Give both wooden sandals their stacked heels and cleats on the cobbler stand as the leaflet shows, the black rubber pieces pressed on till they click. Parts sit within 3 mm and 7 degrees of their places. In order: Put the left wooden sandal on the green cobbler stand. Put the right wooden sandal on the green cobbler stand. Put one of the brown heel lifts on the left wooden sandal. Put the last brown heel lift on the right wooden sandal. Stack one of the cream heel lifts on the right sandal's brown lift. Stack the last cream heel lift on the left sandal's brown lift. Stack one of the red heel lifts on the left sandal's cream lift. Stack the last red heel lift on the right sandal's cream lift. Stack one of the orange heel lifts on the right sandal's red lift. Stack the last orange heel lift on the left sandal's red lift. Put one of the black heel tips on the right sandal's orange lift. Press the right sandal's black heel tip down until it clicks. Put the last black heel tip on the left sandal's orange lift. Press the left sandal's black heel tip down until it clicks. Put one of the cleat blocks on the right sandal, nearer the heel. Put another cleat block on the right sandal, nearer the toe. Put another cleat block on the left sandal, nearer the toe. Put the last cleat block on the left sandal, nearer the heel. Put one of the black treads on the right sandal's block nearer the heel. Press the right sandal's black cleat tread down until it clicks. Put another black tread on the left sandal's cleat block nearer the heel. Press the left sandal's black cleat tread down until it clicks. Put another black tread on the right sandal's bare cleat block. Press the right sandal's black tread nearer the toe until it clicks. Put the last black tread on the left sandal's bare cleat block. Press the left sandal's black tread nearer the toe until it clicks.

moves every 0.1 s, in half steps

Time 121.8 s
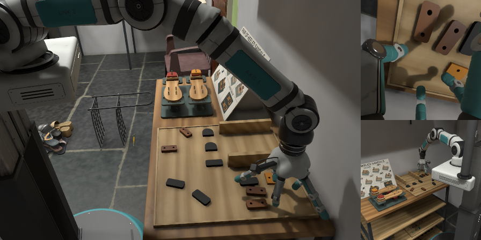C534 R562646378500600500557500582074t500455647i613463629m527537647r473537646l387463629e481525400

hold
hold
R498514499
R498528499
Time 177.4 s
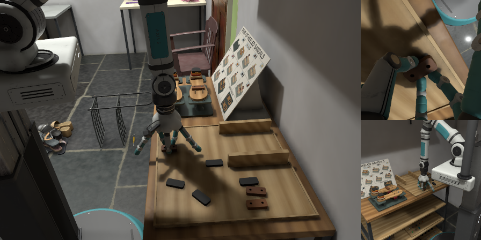C534 R483651437500600500497500600025t500480647i607465634m511518647r489517646l399467639e469488434

R498474499i494502505
R498472499i494502504r501495498
R498480499i494502504l499500500
Ri494502504
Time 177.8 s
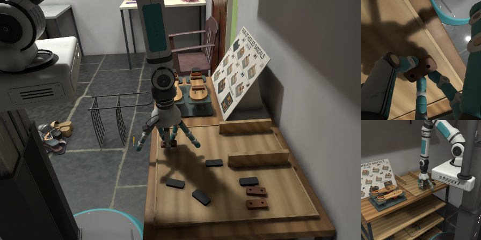C534 R483647437501600500497500600025t500480647i600467639m511517647r489517646l401468640e466484434

Ri493502504r500495499
Ri494502504l501500501
R500496500m499492497l503501502
R501482503i497501502r501495498
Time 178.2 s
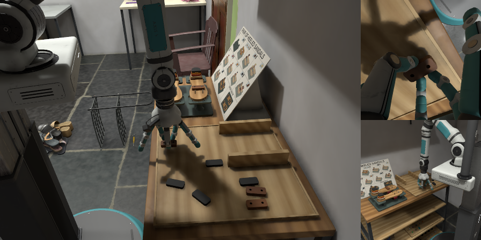C534 R483647437500600500497500600025t500480647i594470644m511517647r488517646l401468641e466484434

R504466509i499500500l501500500
R513448533
R524440561r500495498l501500500
R536442584i498501501l504501502
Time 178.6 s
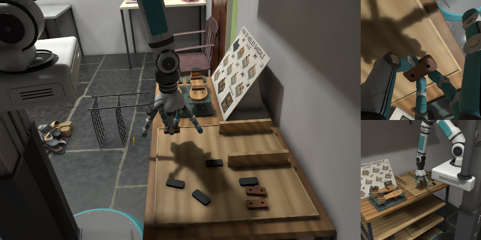C534 R487636446501600500497500600025t500479647i592470644m512517647r488517646l404468642e459476438

R543452600
R547460609i497501501l505502502
R546468614
R546476614502500501500l504501502
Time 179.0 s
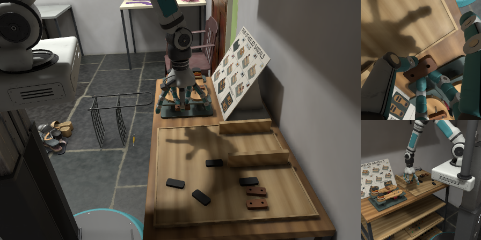C534 R498628470500600499497501600025t500479647i589471645m512517647r488517646l409470644e454475448

R548482615
R548488615
R547492612
R544500606
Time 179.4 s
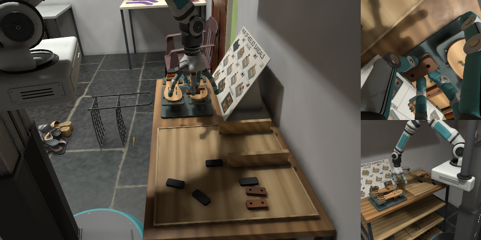C534 R509626495500600499497501600025t500479647i589471645m512517647r488517646l411471645e455482459

R538506592
R527514565m500493497r499495499
R515516537501502498500
R506510513
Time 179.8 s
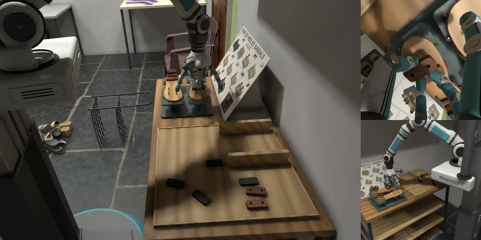C534 R514629507500600499498501600025t500479647i589471645m512517647r488517646l411471645e458491467

R502502501
R499498497
hold
hold
R498504499
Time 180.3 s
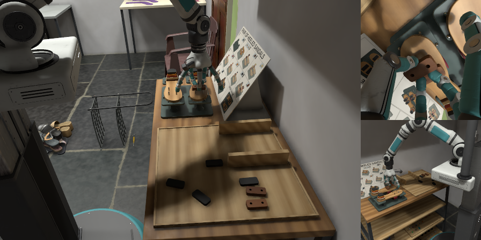C534 R514629508500600500498500600025t500479647i589471645m512517647r488517646l411471645e458491467

R499510497
R499514497
R499512497
hold
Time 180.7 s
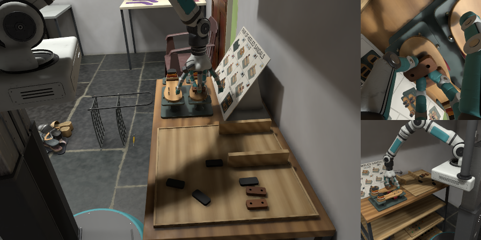C534 R514632508500600500498500600025t500479647i589471645m512517647r488517646l411471645e459493468

hold
R498498496r498495499
hold
Rt500506497m500495498r499496499
R498498499t500502499m500498499r500499499
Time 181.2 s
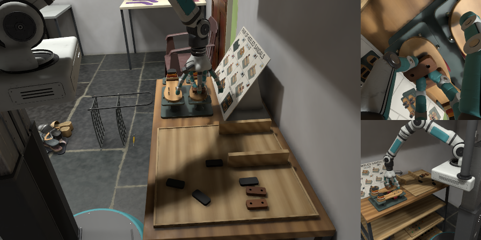C534 R514633508500600500498500600025t500479647i589471645m512517647r488517647l411471645e459494468

Rt500499500m501500500r500501500
Rm501501500
R499498497r499501500
Rt500499500m501501500
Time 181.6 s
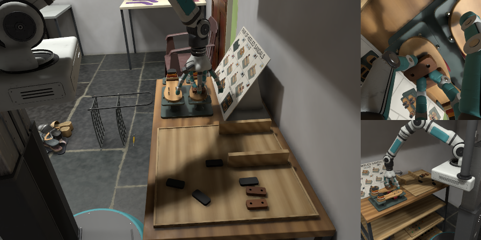C534 R514633508500600500498500600028t500477648i589471645m513518647r488518647l411471645e459494468

Rt500497500m502503500r497502500
Rt500495499m503503500r497503500
Rt500497499i506498497m502502500l494498497
Ri513496493r499501500l487496492
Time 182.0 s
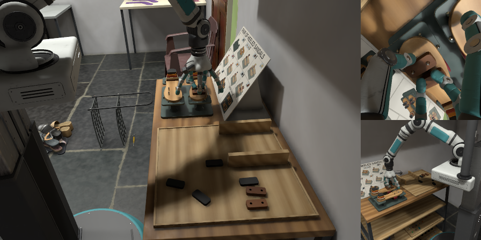C534 R514633508500600500498500600036t500473647i592470644m515521647r485521646l408470644e459494468

Ri513496492l483495489
Ri512496492
Ri510497492l491497493
Rt500501500i508497494l493498494
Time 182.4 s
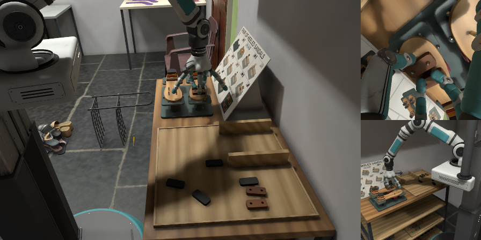C534 R514633508500600500498500600036t500473647i605466635m515521647r485521646l394465634e459494468

Ri506498495l494498495
R498496496i504499497l496499497
R502486489502506501500
R506474478502514501500t500498500m501502500r499501500
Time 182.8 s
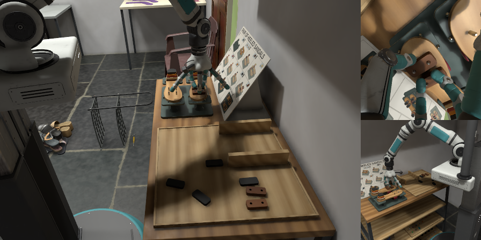C534 R515631506500600500501500600035t500474647i612464630m515521647r485521646l388464630e459493467

R512468456501530503500t500495500i501500499m503504500r497504500
R519470437500544504500t500491500m505507500r495507500
R525476419500556504500t500490500m506509500r494509500
R528480410500564504500t500489500m507510500r493510500l499500499
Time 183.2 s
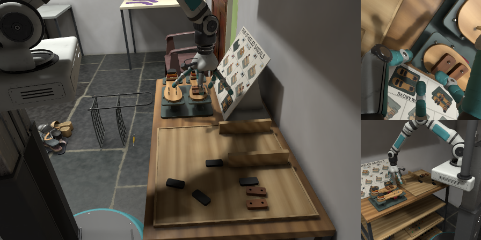C534 R519626492497600501535500594054t500464647i612464629m520528647r480528646l388464630e460488460

R529486405499566506500t500489500m507510500r493510500
R529488405498566508500
R529492405498568508500
R529494405497568505500
